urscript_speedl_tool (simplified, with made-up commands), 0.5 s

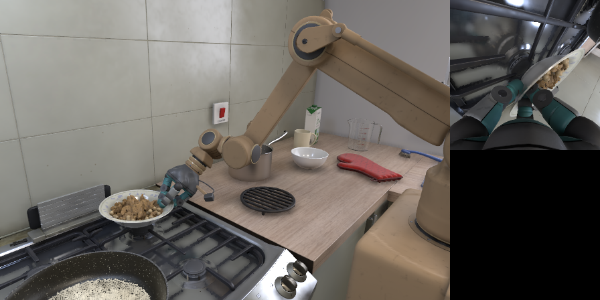R -162 419 809, -62 71 -33, -62 -71 -33, 0, tips 0 -14 121, 8 4 119, -8 4 119. Camera 478, 1 30 95, 100 -2 0

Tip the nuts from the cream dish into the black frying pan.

speedl(in_tool([0.009, 0.042, -0.035, -0.02, -0.01, -0.01]), a=5)
rq_move(217)
set_thumb([0.000, 0.005, -0.003])
set_index([-0.002, 0.000, -0.002])
set_middle([-0.001, -0.002, -0.004])
